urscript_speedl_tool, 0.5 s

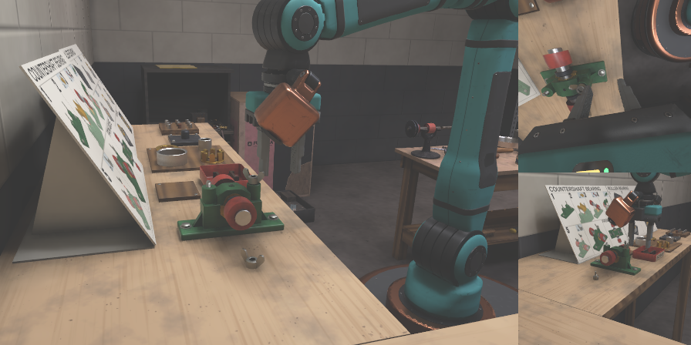R 40 207 686, 0 100 0, 94 0 35, 46. Camera 310, 1 30 95, 100 -3 0

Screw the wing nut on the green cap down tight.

speedl(in_tool([0.040, -0.062, 0.003, 0.00, 0.00, -0.38]), a=5)
rq_move(149)
